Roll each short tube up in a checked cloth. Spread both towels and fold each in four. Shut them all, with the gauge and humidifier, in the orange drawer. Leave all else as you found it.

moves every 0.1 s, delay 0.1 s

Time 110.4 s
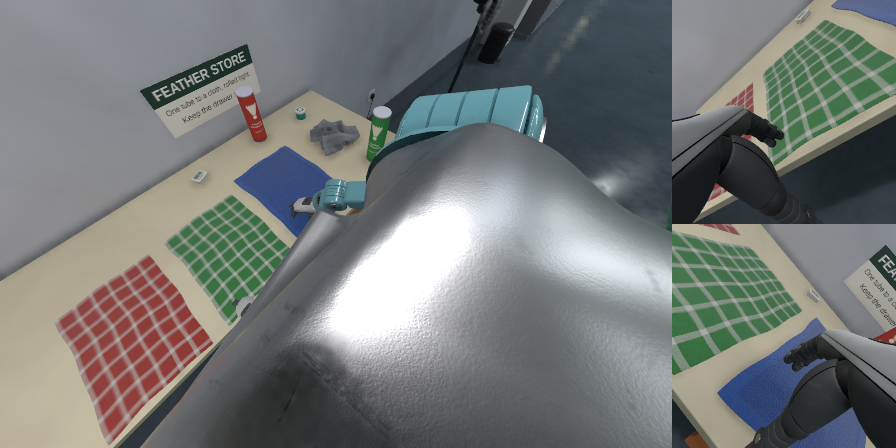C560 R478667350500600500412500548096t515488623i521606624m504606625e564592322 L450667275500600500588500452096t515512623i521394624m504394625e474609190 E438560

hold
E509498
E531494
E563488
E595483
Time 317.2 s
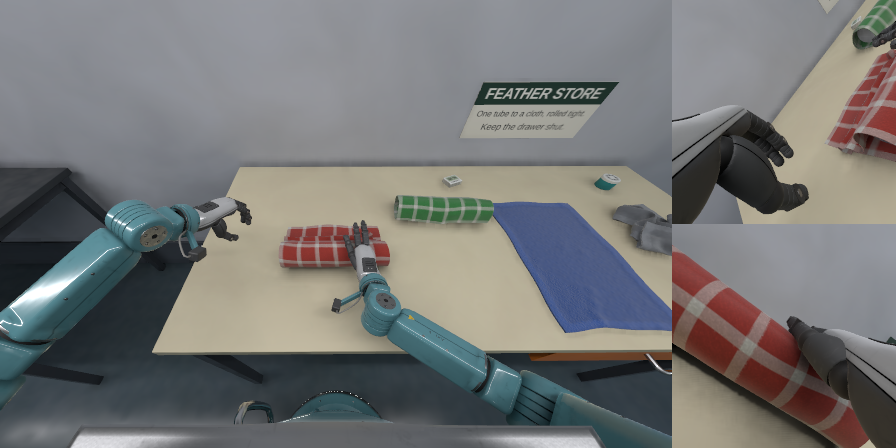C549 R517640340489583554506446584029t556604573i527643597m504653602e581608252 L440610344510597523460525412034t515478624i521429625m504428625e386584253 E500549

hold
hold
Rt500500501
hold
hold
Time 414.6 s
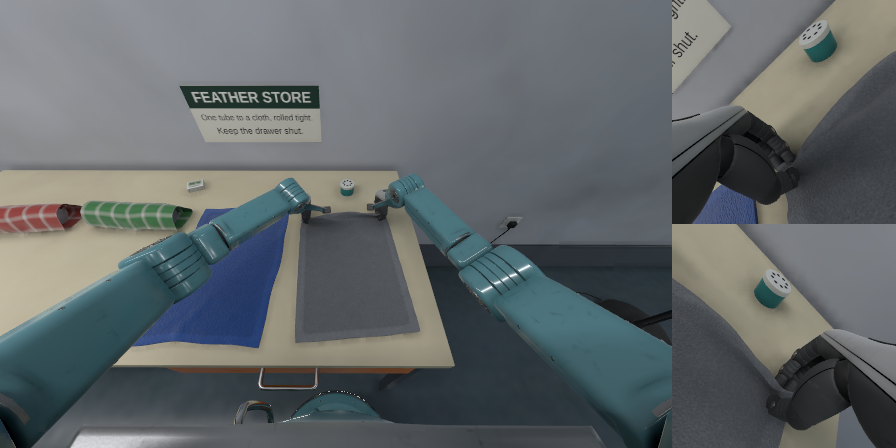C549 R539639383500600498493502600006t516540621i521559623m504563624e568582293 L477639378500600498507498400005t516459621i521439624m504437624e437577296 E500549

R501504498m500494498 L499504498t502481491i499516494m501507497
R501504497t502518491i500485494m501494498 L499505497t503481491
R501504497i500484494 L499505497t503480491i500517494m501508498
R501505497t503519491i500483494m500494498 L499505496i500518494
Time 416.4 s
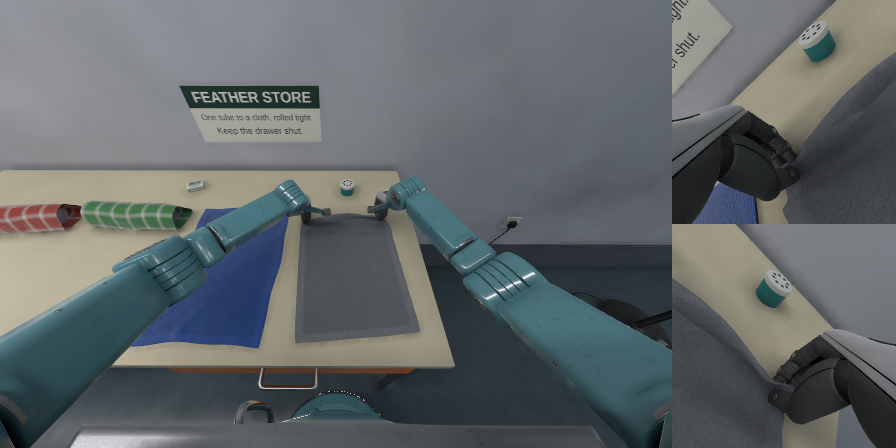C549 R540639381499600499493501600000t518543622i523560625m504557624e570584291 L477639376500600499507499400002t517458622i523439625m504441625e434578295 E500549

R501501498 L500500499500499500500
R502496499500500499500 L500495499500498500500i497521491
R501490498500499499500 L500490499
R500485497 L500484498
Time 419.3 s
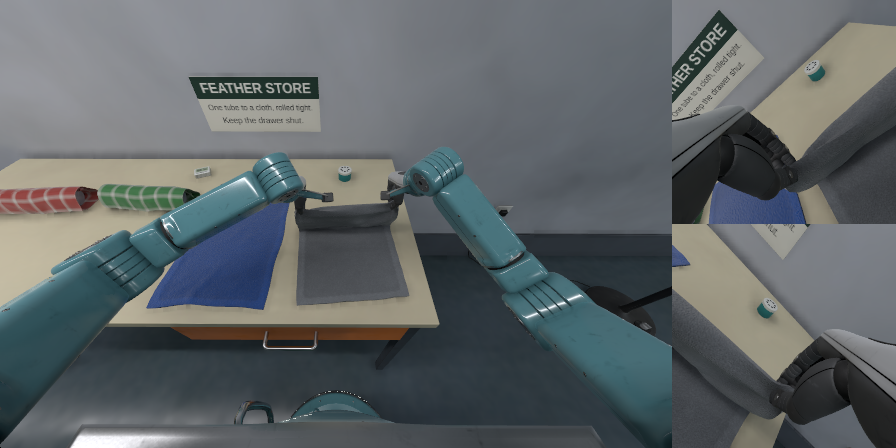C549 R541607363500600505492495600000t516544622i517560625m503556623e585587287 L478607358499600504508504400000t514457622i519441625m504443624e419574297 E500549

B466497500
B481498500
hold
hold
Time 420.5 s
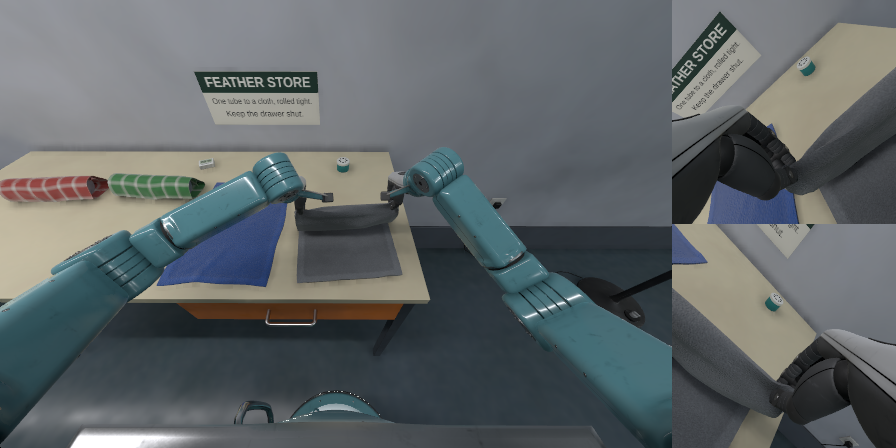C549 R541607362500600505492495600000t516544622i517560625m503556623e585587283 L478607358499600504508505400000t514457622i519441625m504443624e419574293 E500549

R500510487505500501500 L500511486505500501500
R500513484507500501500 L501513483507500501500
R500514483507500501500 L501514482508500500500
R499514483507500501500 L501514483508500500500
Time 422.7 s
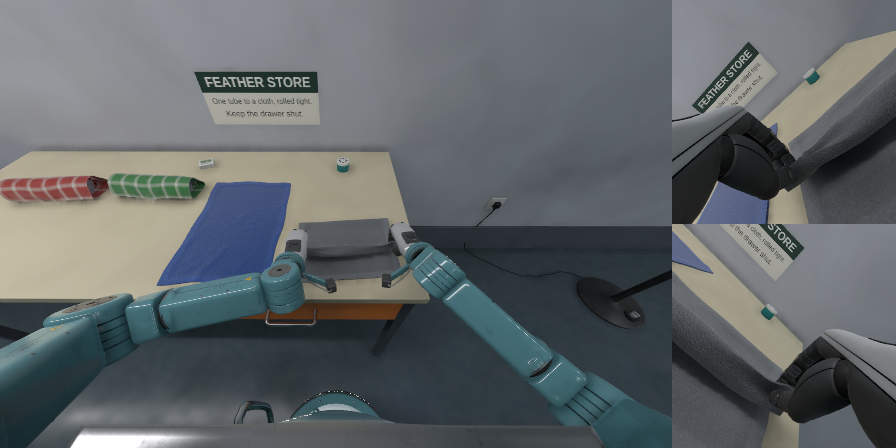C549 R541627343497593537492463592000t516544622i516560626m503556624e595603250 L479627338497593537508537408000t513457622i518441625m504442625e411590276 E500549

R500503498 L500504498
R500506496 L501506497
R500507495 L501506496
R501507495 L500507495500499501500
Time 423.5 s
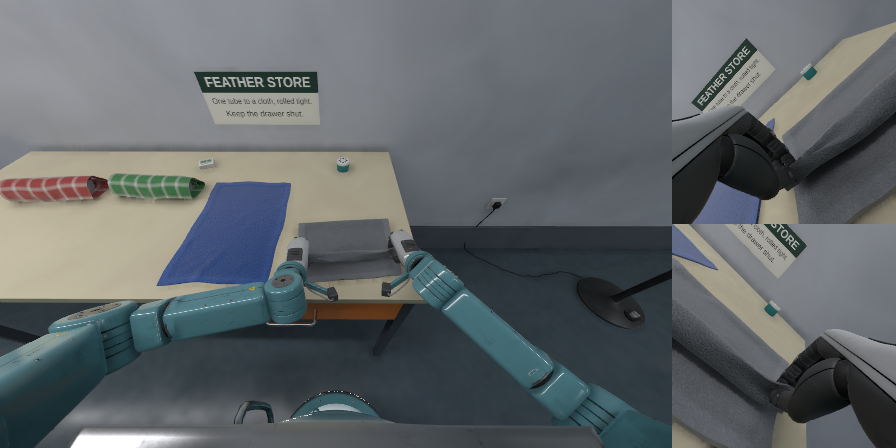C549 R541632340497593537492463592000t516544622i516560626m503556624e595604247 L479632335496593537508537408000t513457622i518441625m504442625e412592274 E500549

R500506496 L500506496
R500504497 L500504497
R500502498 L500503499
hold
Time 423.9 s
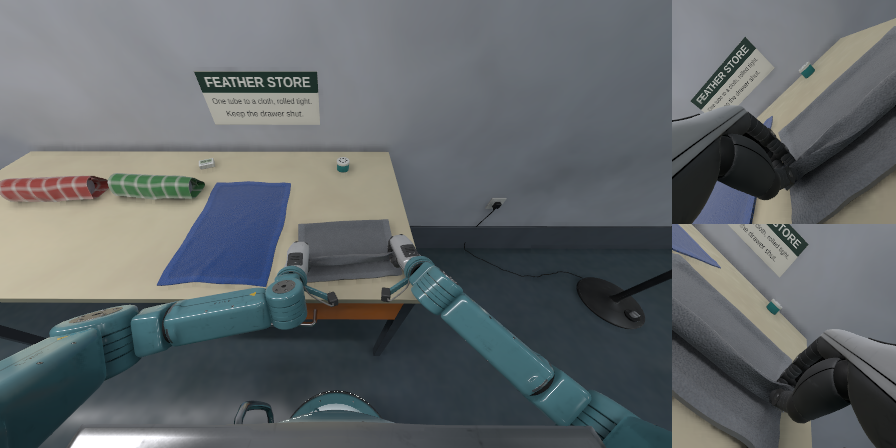C549 R541634339497593537492463592000t516544622i516560626m503556624e595604245 L480634333496593537508537408000t513457622i518441625m504442625e412593273 E500549

R500501500
hold
hold
Rt503521490i504479492m501493497 L499499499t505477489i501520492m501508496
R500500499t502518492i504481493m501494497 Lt505481492i502518494m501507497
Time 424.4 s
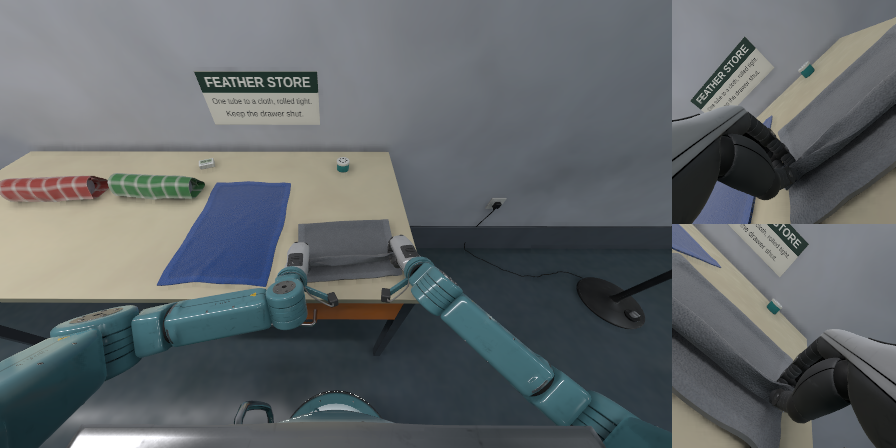C549 R541634339497593537492463592000t516544622i517560626m503556624e595604245 L480634333496593537508537408000t513457622i518441625m504442625e412593273 E500549

R500499498t500512495i502485494m501496498 L500500498t504487495i502514495m501505498
Rt496500500i498494498m500502501 L500499498500501499500t502499499i501505498m500501499
R501499499t496490502i498501499m500507501 L500499498t500509501i500498499m500497500
R500500498t496490502i499499499m500505501 L500499498t500508502i500499500m500498501
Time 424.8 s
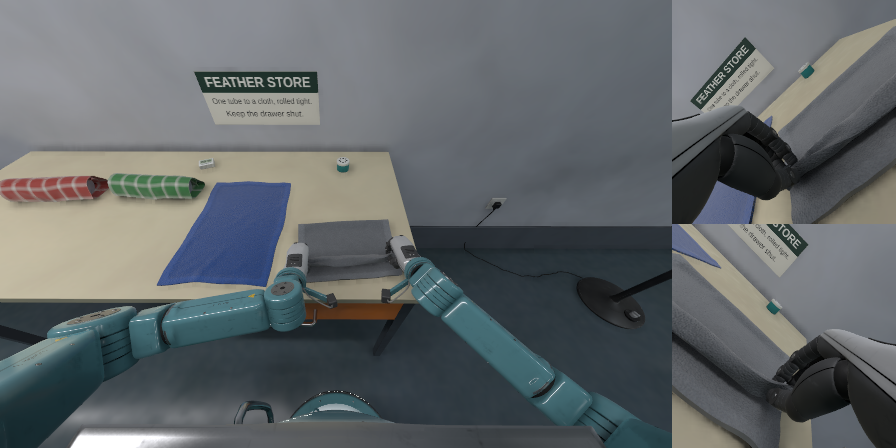C549 R541634338497593537492463592001t518542623i522560626m504556624e595604244 L479634333497593537508537408003t515460623i521441625m504442625e412593273 E500549

R500500497t497486502i500505500m500509501 L501499498t501512501i500494500m500493501
R500499497t498494500i500503500m500503500 L500499497t500506500i500496500m500496500e500498502
R501498497t500493500i500507500m500506500 L500499497t500507500i500494500m500494500
R500499497t500499500i500502500m500501500 L500499497t500501500i500498500m500498500
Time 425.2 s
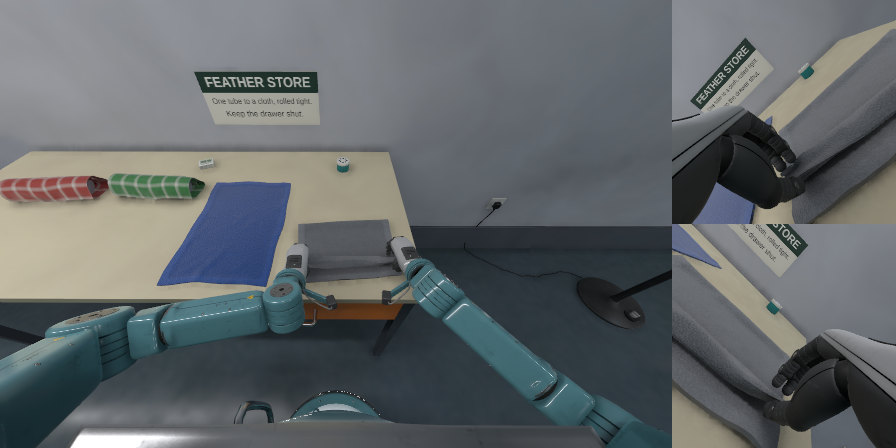C549 R542634337497593537492463592019t515529624i521563625m504564625e595604243 L479634332497593537508537408019t515471624i521436625m504436625e411593273 E500549

R500499497t500494500i500506500m500506500 L500499497t500505500i500494500m500494500
R500498497t500498500i500502500m500502500e504498499 L500499496t500502500i500498500m500498500
R501498496t500493500i500507500m500507500e505498499 L501498496t500507500i500494500m500493500
R501498495t500498500i500502500m500502500 L501498495t500503500i500498500m500498500
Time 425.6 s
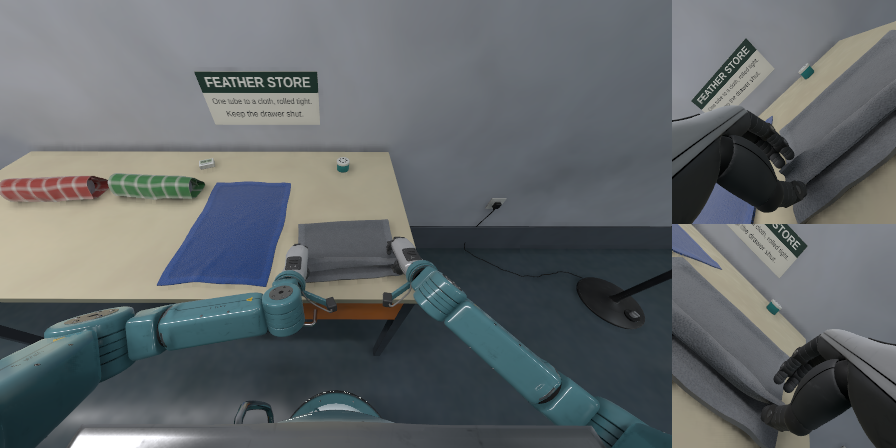C549 R542633336497593537492463592028t515525624i521568625m504568625e596604243 L480633330497593537508537408028t515475624i521432625m504432625e411593272 E500549

R500499493t500495500i500505500m500505500 L501498494t500505500i500495500m500495500
R500498493t500498500i500502500m500502500 L500498492t500502500i500498500m500498500
R501497491t500495500i500505500m500504500 L500498491t500504500i500495500m500496500
R501497490t501498500i500502500m500502500 L501497491i500498500m500498500
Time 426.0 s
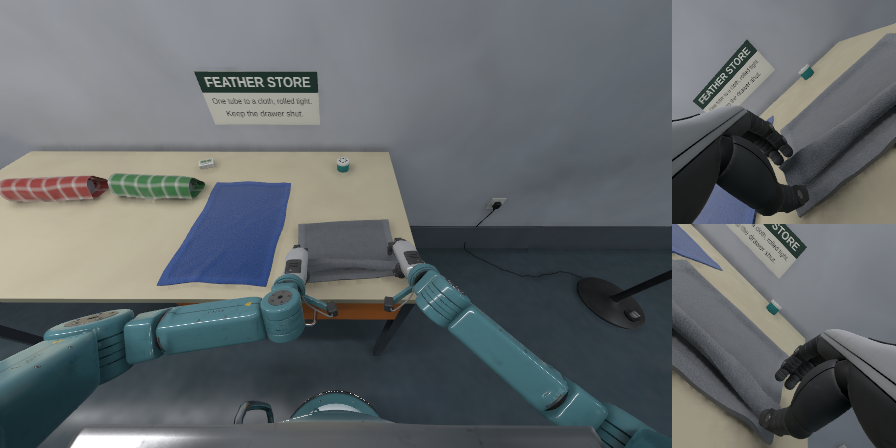C549 R542632333497593537492463592038t515521624i521573625m504573625e597604241 L480632327497593537508537408037t515479624i521427625m504427625e411593272 E500549

R501496490t501497500i500503500m500503500 L501496490t501503500i500497500m500497500
R501495490 L501495489t501503500i500498500
R501494489t500497500i500502500m500502500 L501494489i500498500m500498500
R501493489i500502500m500502500 L501493489t500503500i500498500m500498500
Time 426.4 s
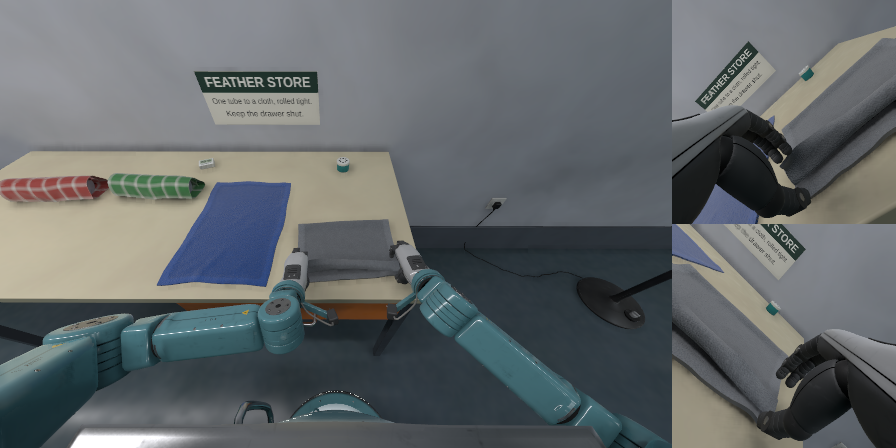C549 R542630328497593537492463592044t515518624i521577625m504577625e599603238 L480630323497593537508537408044t515483624i521423625m504423625e411594270 E500549

R501491490t500498500i500502500m500502500 L501491490i500498500m500498500
R501489492t500498500i500502500m500502500 L500489492t500502500i500498500m500498500e500498503
R500486493t500497500i500502500m500502500 L500486493t500502500i500498500m500498500
R500486494 L501486495
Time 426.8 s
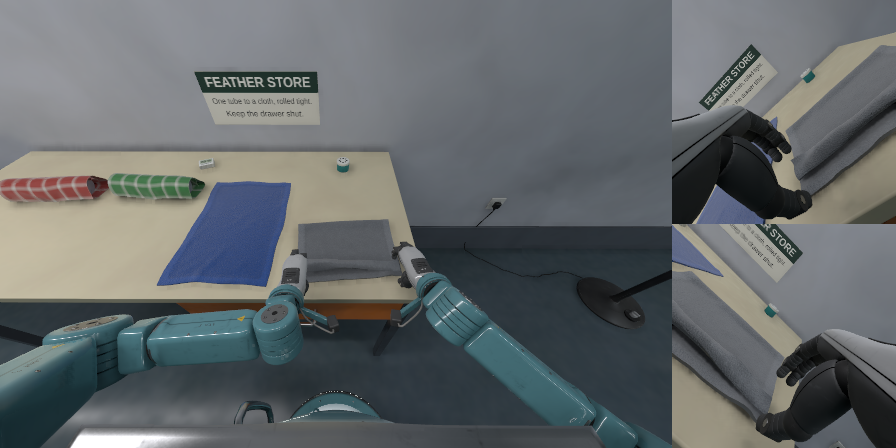C549 R543626324497593537492463592049t515515624i521579625m504579625e601603236 L480626319497593537508538408049t515485624i521421625m504421625e410594270 E500549

R500490497 L501490497
hold
hold
hold
hold
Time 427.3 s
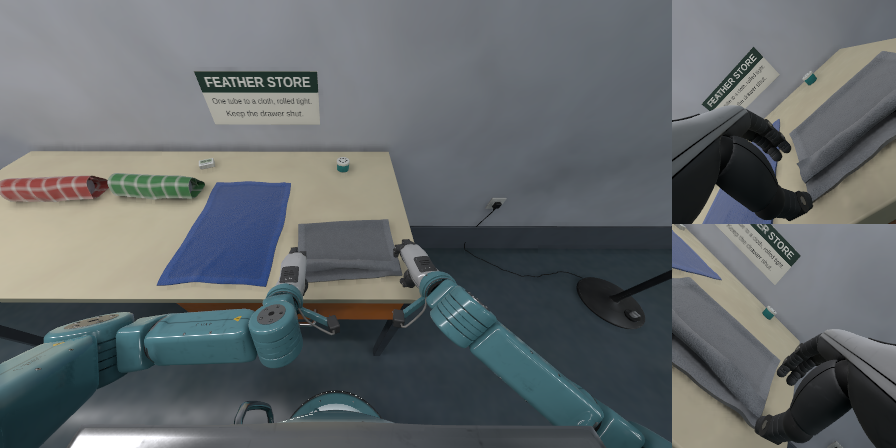C549 R543623323497593537492463592052t515513624i521580625m504580625e601602236 L481623318497593537508537408051t515486624i521420625m504420625e411594271 E500549

B502500500
B509501500
B523503500
B538506500
B548507500
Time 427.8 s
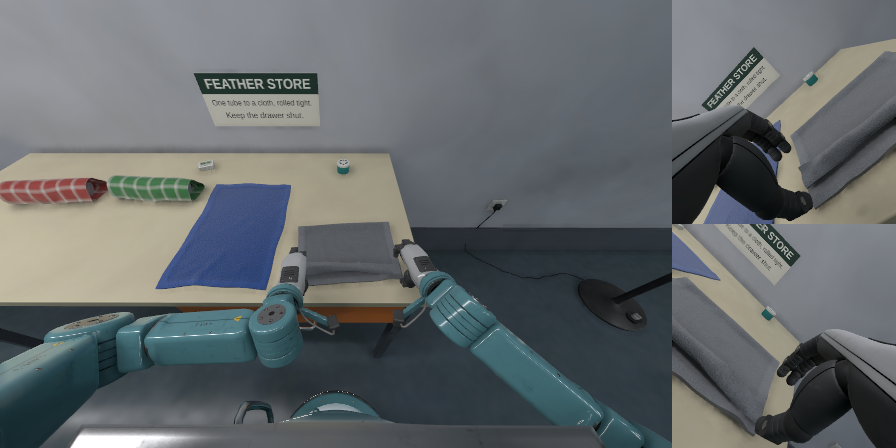C549 R543622324497593538492462592052t515513624i521580625m504580625e601602237 L481622318497593538508538408051t515486624i521420625m504420625e411594272 E500549

R500501502500500500500 B551507499
B548506499
B539505500
B524504500
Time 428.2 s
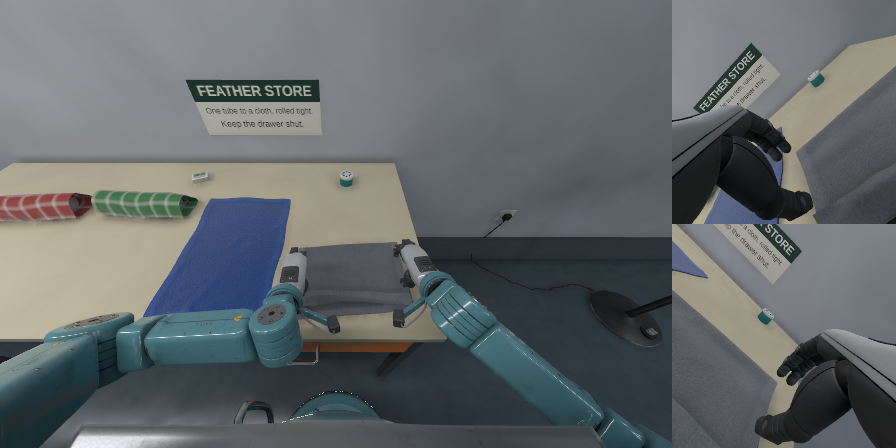C549 R543623323497593537492462592052t515513624i521580625m504580625e601602235 L481623318497593537508537408051t515486624i521420625m504420625e411594270 E500549

B509502500
hold
hold
hold
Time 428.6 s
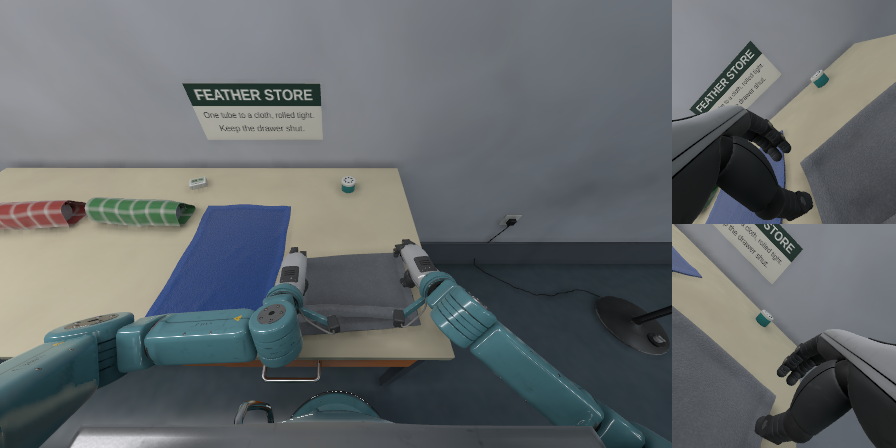C549 R543623323497593537492462592052t515513624i521580625m504580625e601602236 L481623318497593537508537408051t515486624i521420625m504420625e411594271 E500549

hold
hold
R500500500500499500500 L501500500500501500500
R498500500499496499500i500501500m500501500 L502500500499504501500t500501500i500498500m500499500
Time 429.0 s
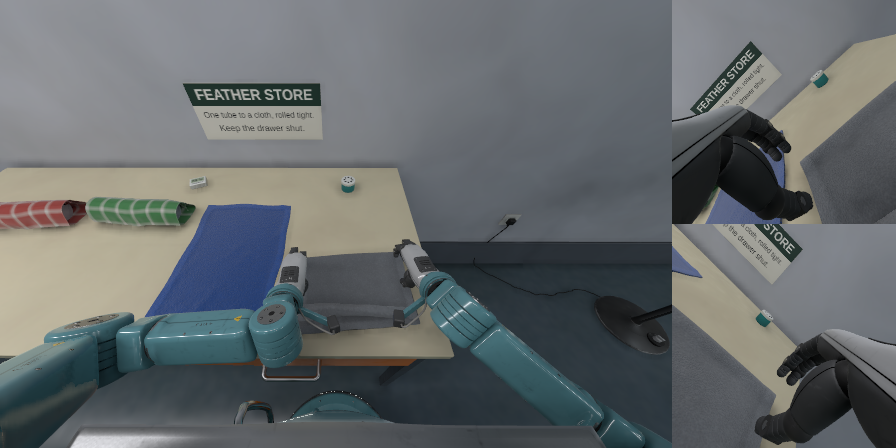C549 R543623323497593538492462592052t515513624i521580625m504580625e601602236 L481623318497593537508537408051t515486624i521420625m504420625e411594271 E500549

R496500499498492498500t500499500 L504500500498508501500t500502500i500497500m500498500
R493500499497487498500i500501500 L507500500496513501500t500503500i500497500m500497500
R491500498496484498500t500499500i500502500m500502500 L509500500495516502500
R492500499495482497500t500499500 L509500500495517502500t500504500i500497500m500496500
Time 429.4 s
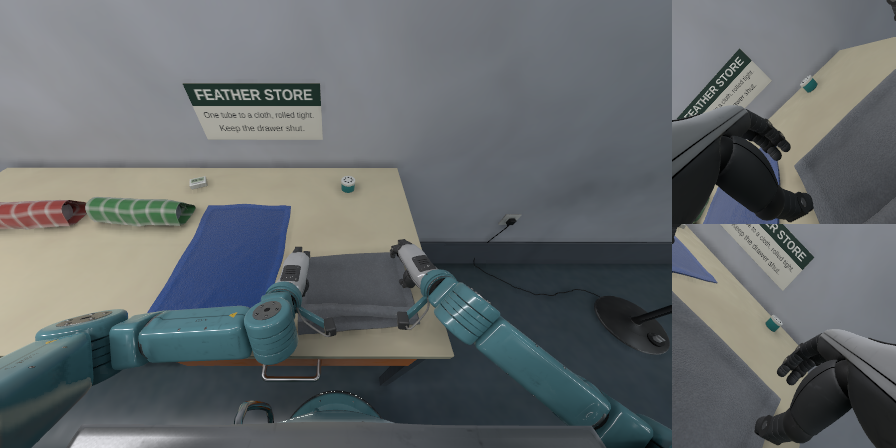C549 R541623323495594535481465592053t515513624i521581625m504581625e605600239 L483623318500594535497535406055t515488624i521418625m504418625e408592272 E500549

R492501499495482497500t500498500 L509501500496518502500t500502500i500498500m500498500
R492501499496482497500 L509501500496518502500t500504500i500496500m500496500e488483509
R492502498496482497500i500501500m500501500 L508502500495518502500t500502500i500498500m500498500
R494502499495482497500 L507502500494518502500t500505500i500496500m500496500
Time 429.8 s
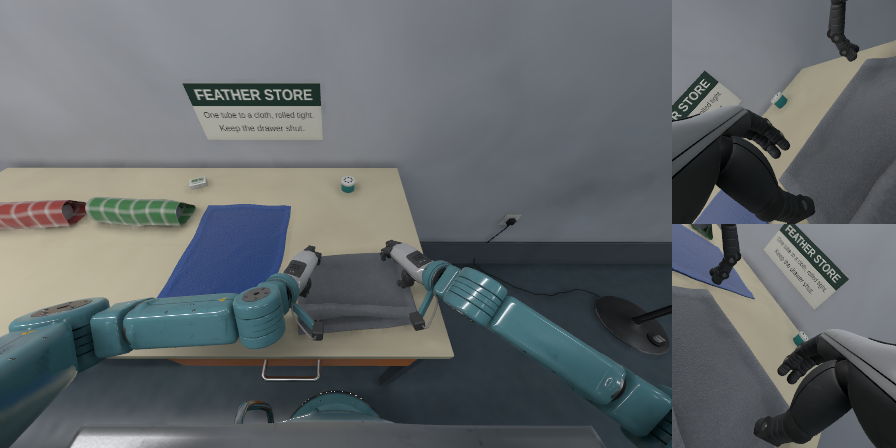C549 R537623322491596526456472585056t515511624i521582625m504582625e611593246 L487623317505596528471528408061t515491624i521415625m504415625e404586275 E500549

R494502499495482498500t500499500i500502500m500502500 L507502500495518502500t500502500i500498500m500498500
R495502499495482498500 L506502500495518502500t500505500i500496500m500496500
R495502498495482497500t500498500 L505502500495518502500t500502500i500498500m500498500
R495502499495482497500i500501500 L504502500495518502500t500505500i500496500m500495500
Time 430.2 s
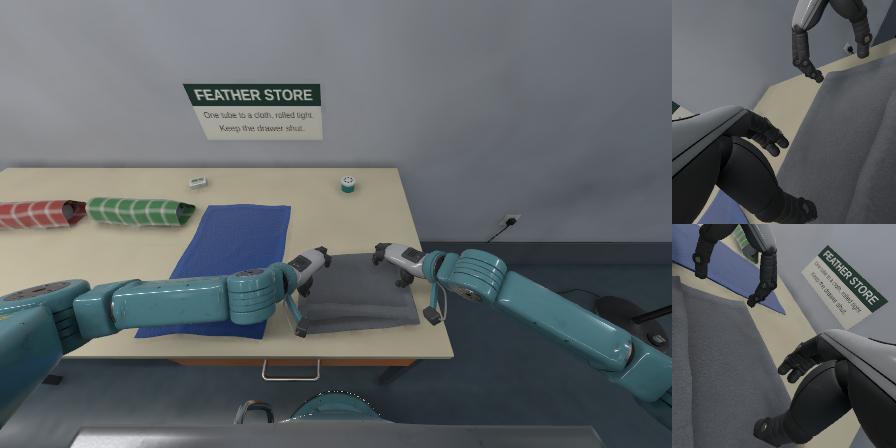C549 R535624321490598517434480572058t515510625i521584625m504584625e615586254 L490624317508598519447520418069t515495624i521411625m504411625e400580278 E500549

R496503499495482497500t500498500i500501500m501501500 L504503500495518502500t500502500i500498500m500498500
R498503499495482497500i500501500 L503503500495518502500t500505500i500495500m500496500
R498503499496482497500m500501500 L502503500495517502500t500502500i500498500m500498500
R498503499497482497500 L501503500496517503500t500503500i500497500m500497500
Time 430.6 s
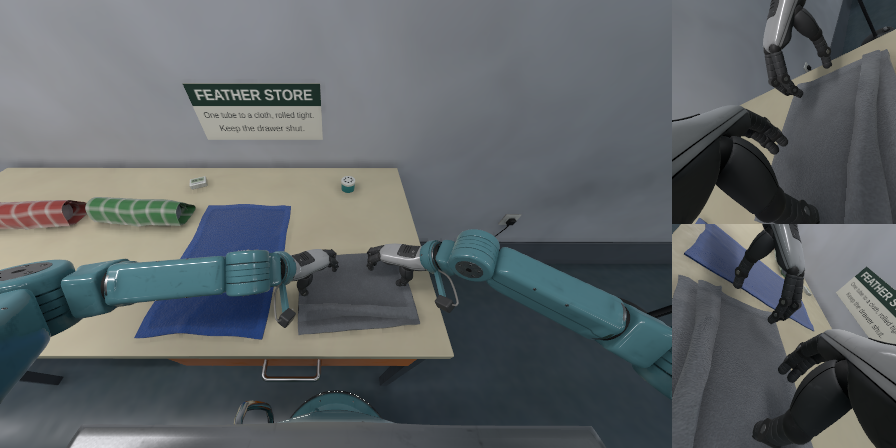C549 R533626320491599508416488553061t515509625i521585625m504585625e616580262 L492626316508599509426512434077t515499624i522407625m504407625e398573282 E500549

R499503499498482497500 L501504500497518503500e502479514
R500504499498482498500 L501504499498519503500
R500505499499481498500 L500504499499519503500
R499505499499481497500 L500506499499518503500
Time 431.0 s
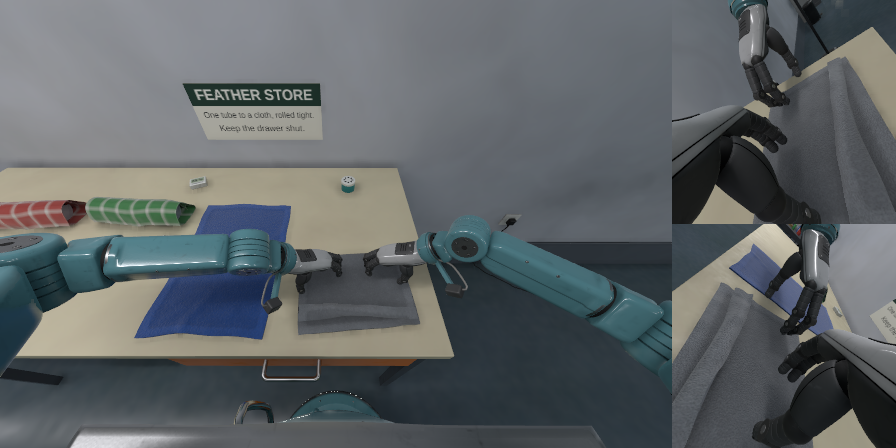C549 R533627320494600502405493529062t515508625i521585625m504585625e614578268 L492627316505600503411506455083t515502624i522404625m504405625e399564287 E500549

R499506499500482497500 L500507499498518503500
R499507499500482497500 L501507499498518503500
R500508499499483497500 L501507499499518502500
R500509498499488498500 L500509498500512501500
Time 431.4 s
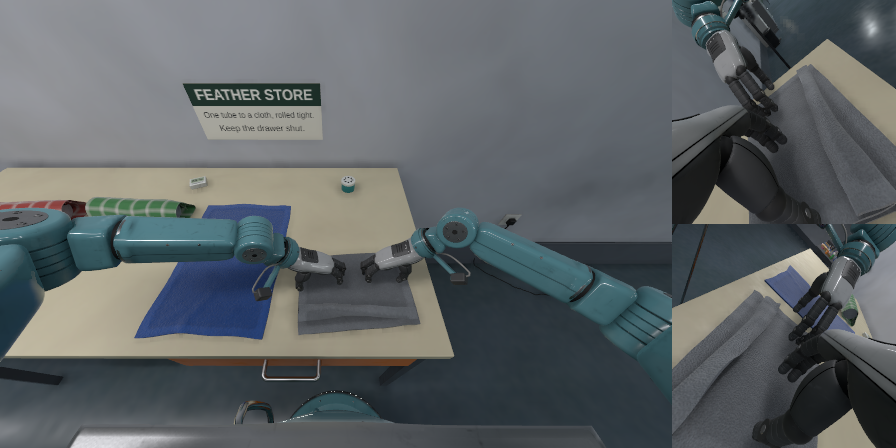C549 R533630319497600501400497502062t515508625i521585625m504585625e610578273 L492630316501600500402502480083t515502624i522404625m504404625e403558292 E500549

R500511496 L500510496500505501500e505501503
R501511495 L501511494e503502501
R501510494500500500500 L501510494
R501506493 L501507492
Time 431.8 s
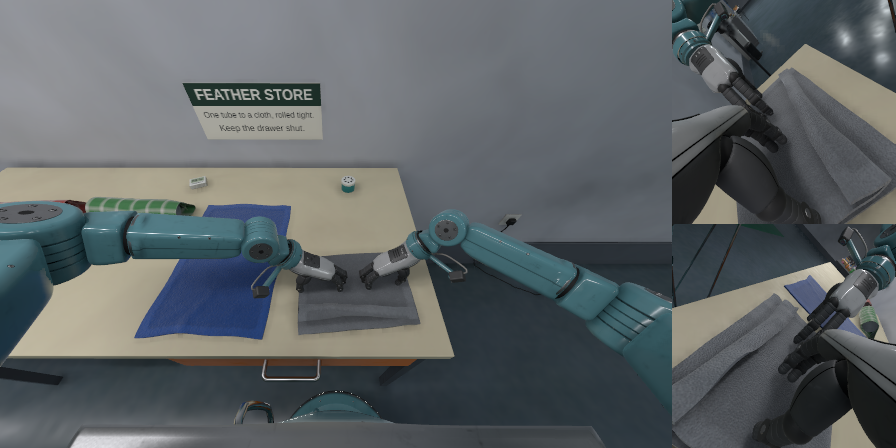C549 R533634318499600500400499492062t515508625i521585625m504585625e608579274 L492634314500600500400500491083t515502624i522404625m504404625e405558294 E500549

R501503491 L501502491
R501501489 L501500490
R501500488 L501500488
R501500487 L501500486
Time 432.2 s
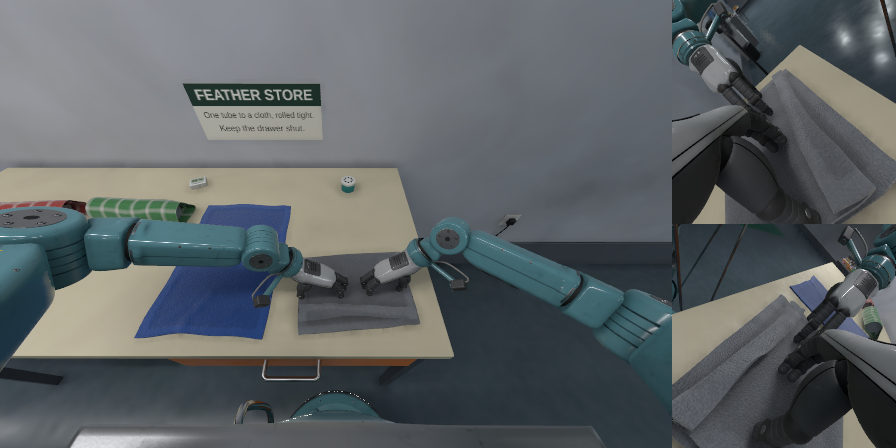C549 R533636314499600500400499491062t515508625i521585625m504585625e609580272 L492636311500600500400500491083t515502624i522404625m504404625e405560293 E500549

R501500485 L501500485
R501500483 L501500484
R502500483 L501500483
R502500483 L502500483
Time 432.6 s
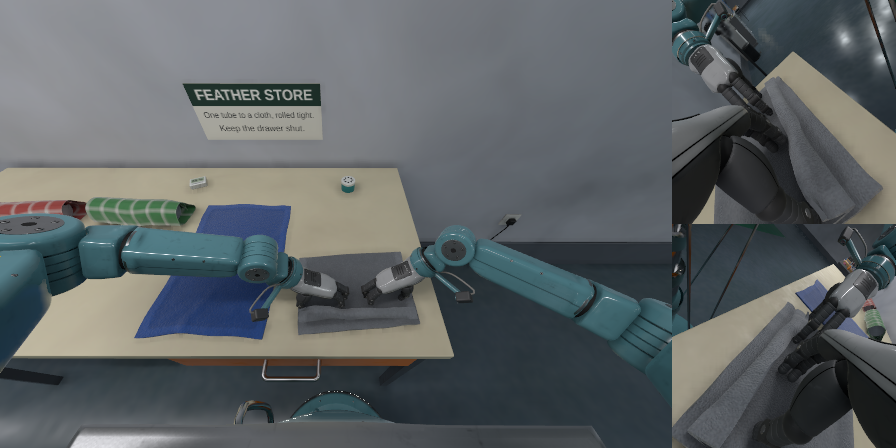C549 R534636308499600500400499492062t515508625i521585625m504585625e613580268 L493636304500600500400500491083t515502624i522404625m504404625e403561291 E500549

R502500482e509495493 L502501482
R501500482 L501501482
R501500484 L501500483
R501501484 L501500484
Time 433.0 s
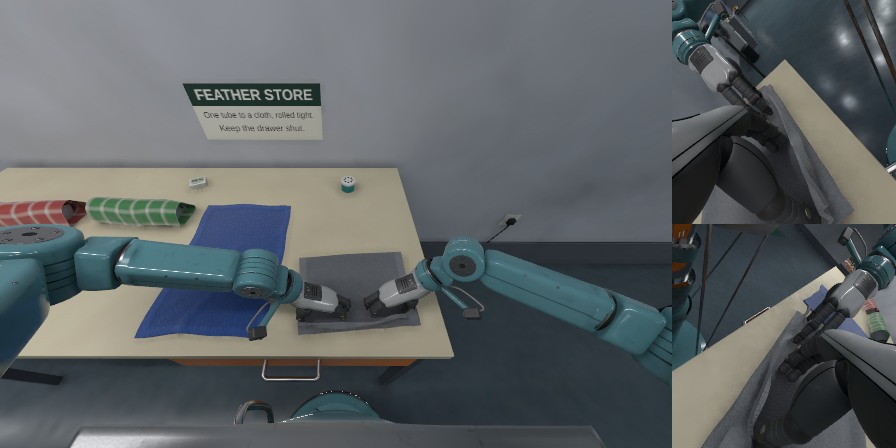C549 R534635300499600500400499492062t515508625i521585625m504585625e616578265 L494636297500600500400500491083t515502624i522404625m504404625e402564289 E500549

R502501484 L502500485
R501500486 L502500486
R501500488t501500500 L501500487i499500500
R501500490 L500500489
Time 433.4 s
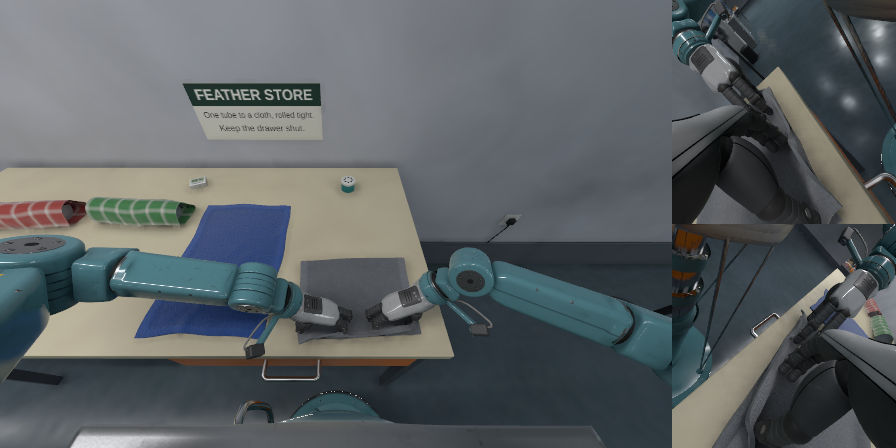C549 R535636294499600500400499491062t515508625i521585625m504585625e619577261 L494635290500600500400500491083t515502624i521404625m504404625e401567287 E500549

R501499491 L501500491t500497500i500503500m500502500
R501496493 L501496493t501492501i500505501
R501493495 L501492495t501482501i500511501m500506500
R500489497 L500489497t501472499i500518500m500510499
